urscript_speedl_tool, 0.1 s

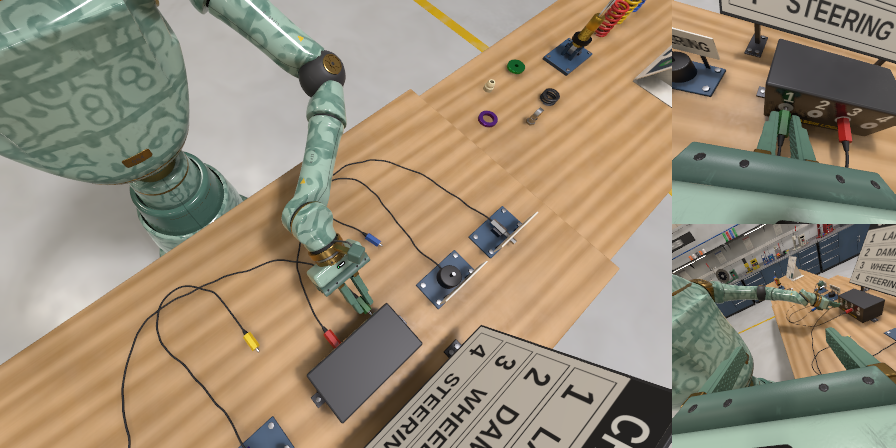R -472 392 59, 81 25 53, 51 15 -85, 110. L 82 670 106, 53 58 -62, -76 0 -65, 16. Base. Camera 724, 4 92 38, 100 -4 0

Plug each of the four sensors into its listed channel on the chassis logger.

speedl(in_tool([0.000, 0.000, 0.000, 0.00, 0.00, 0.00]), a=5) # right
rq_move(0) # right
speedl(in_tool([0.021, 0.003, 0.033, 0.00, 0.00, 0.00]), a=5) # left
rq_move(254) # left
set_base([0.000, 0.000, 0.00])
